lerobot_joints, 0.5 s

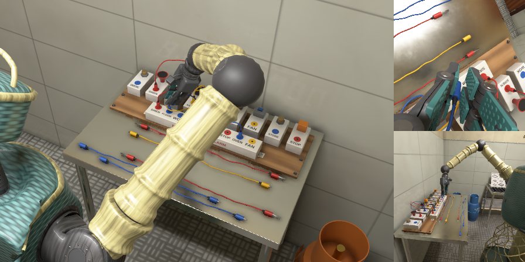R joints 135 21 32 99 -16 -47 66, 748 -46 1071, -7 41 -91, 70 67 25, 13. Torso joints 652. Base. Camera -319 -665 2198, 62 30 -72, 47 -88 4
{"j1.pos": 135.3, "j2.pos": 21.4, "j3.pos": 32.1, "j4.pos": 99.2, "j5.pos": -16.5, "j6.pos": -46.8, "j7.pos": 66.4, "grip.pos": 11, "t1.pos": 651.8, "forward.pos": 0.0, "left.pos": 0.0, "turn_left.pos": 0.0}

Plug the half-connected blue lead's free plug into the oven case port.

{"j1.pos": 139.0, "j2.pos": 12.7, "j3.pos": 21.3, "j4.pos": 93.9, "j5.pos": -36.1, "j6.pos": -42.8, "j7.pos": 57.0, "grip.pos": 0, "t1.pos": 652.3, "forward.pos": 0.0, "left.pos": 0.0, "turn_left.pos": 0.0}
